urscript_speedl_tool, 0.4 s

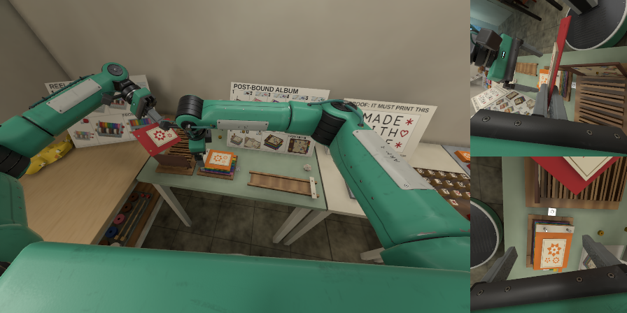R -128 445 400, -7 97 25, -11 -26 96, 110. L -264 369 454, 65 62 -43, -61 77 19, 5. Camera 1391, 0 77 64, 100 0 0

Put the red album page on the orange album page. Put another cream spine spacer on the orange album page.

speedl(in_tool([0.009, -0.080, -0.135, -0.45, 0.15, -0.54]), a=5) # right
rq_move(0) # right
speedl(in_tool([-0.032, -0.060, 0.098, 0.11, 0.28, 0.40]), a=5) # left
rq_move(255) # left
